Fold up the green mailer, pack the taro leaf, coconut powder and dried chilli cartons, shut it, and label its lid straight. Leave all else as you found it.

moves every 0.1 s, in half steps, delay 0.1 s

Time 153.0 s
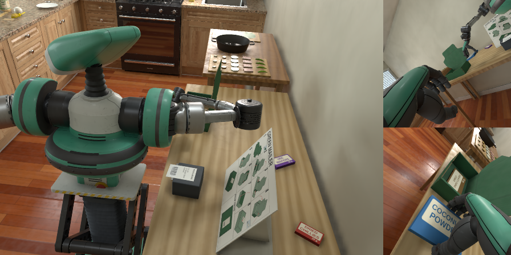C535 R498706550508599492520506598079t515497624i521591626m504591626r488591622l473589609e556644476 L346696529561577521428564475039t515480624i521426625m504426625r487426621l473423610e306645440

R530466588503500500500
R529466590504502498500
R529470590e484488544
R530482591504500501500
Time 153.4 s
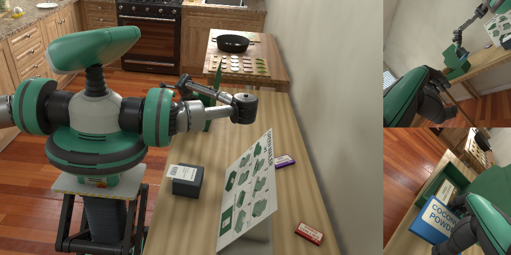C535 R504701567508599493520505598079t515497624i521591626m504591626r488591622l473589609e554643482 L346696530561577521428564475039t515480624i521426625m504426625r487426621l473423610e306645440

R532494592504500501500
R530508591504502498500t498516501i499492500m500495500
R530518591504502498500
R529526590
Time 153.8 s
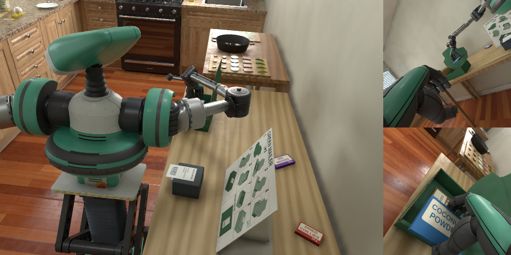C535 R511701590508600495521503598079t515497624i521591626m504592626r488591622l473589609e547643495 L346696530561577521428564475039t515480624i521426625m504426625r487426621l473423610e306645440

R530532588504500501500
R530534588506502500500e456512552
R528532581e453510549
R517518551
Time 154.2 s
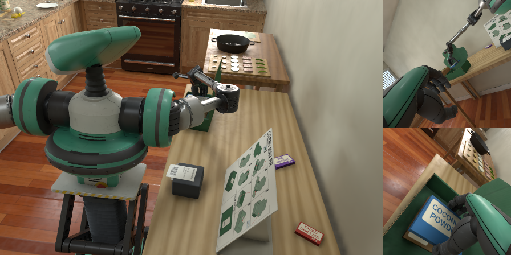C535 R518707609508600497522501598079t514497624i520591626m504592626r487591622l473589609e537646507 L346696530561577521428564475039t515480624i521426625m504426625r487426621l473423610e306645440

hold
R500500500
R500500497503500500500
hold
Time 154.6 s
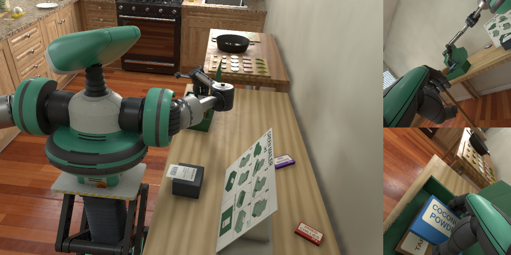C535 R518709611508600498522500598079t514497624i520591626m504592626r487591622l473589609e536647508 L346696529561577521428564475039t515480624i521426625m504426625r487426621l473423610e306645440

R500504500t500515501
R502528501
R504554501
R503564500
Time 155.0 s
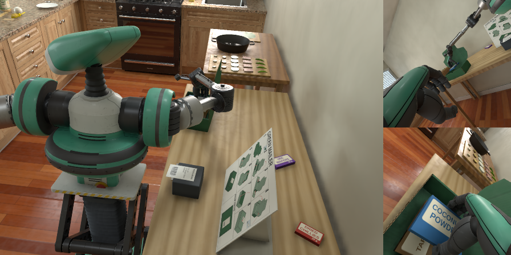C535 R519713611508600498522500598079t514497624i520591625m504592626r487591622l473589609e536648508 L346696530561577521428564475039t515480624i521426625m504426625r487426621l473423610e306645440

R500560500
R500550500
R500542500
R500532500
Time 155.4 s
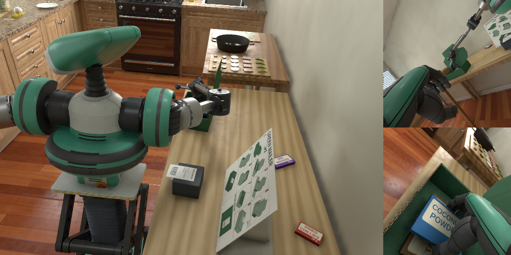C535 R519726611508600498522500598079t514497624i520591625m504591626r487591622l473589609e533654509 L346696530561577521428564475039t515480624i521426625m504426625r487426621l473423610e306645440

R500524500
R498514499
hold
hold
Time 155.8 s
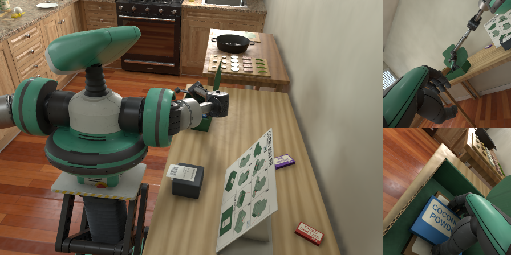C535 R519729611508600499522499598079t514497624i520591625m504592626r487591622l473589609e532656510 L346696530561577521428564475039t515480624i521426625m504426625r487426621l473423610e306645440

hold
R500500500
Rt501511501i500494500m500496500r500498500
Rt500504500i500498500m500499500r500499500
Rt500499500i500501500m500501500r500501500
Rt499499500i500502500m500502500r500502500l500502500
